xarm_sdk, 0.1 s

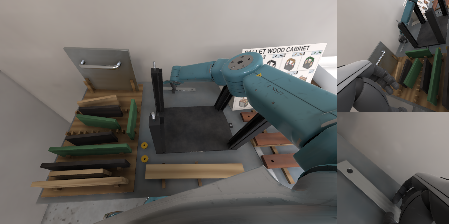R 692 -205 -10, 0 0 -100, 95 -32 0, 10, tips 18 28 107, 18 64 108, 6 44 66. L 402 437 341, 1 0 -100, -64 77 0, 37, tips 15 -21 124, 24 -73 126, 6 -73 125. Base. Head -16 56. Camera 165 -19 554, 54 -15 -82, -27 -96 0
right.set_servo_cartesian([692.3, -204.7, -9.6, -179.9, 0.1, 71.3])
right.set_gripper_position(92)
right.move_thumb(17.5, 28.4, 106.7)
right.move_index(17.6, 64.0, 108.0)
right.move_middle(6.1, 43.6, 66.4)
left.set_servo_cartesian([401.6, 437.4, 340.8, -179.9, 0.3, -140.1])
left.set_gripper_position(331)
left.move_thumb(15.4, -20.7, 124.3)
left.move_index(24.1, -72.9, 125.5)
left.move_middle(6.4, -73.4, 125.2)
base.move(0.0, 0.0, 0.0)
head.move(-15.8, 55.5)

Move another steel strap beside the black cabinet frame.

right.set_servo_cartesian([692.2, -204.7, -8.3, -179.9, 0.1, 71.3])
right.set_gripper_position(0)
right.move_thumb(18.3, 38.2, 102.5)
right.move_index(19.6, 53.7, 102.7)
right.move_middle(6.1, 43.6, 64.0)
left.set_servo_cartesian([401.8, 437.4, 340.8, -179.9, 0.3, -140.1])
left.set_gripper_position(333)
left.move_thumb(15.5, -20.5, 124.3)
left.move_index(24.0, -73.0, 125.5)
left.move_middle(6.5, -73.4, 125.1)
head.move(-15.7, 55.5)
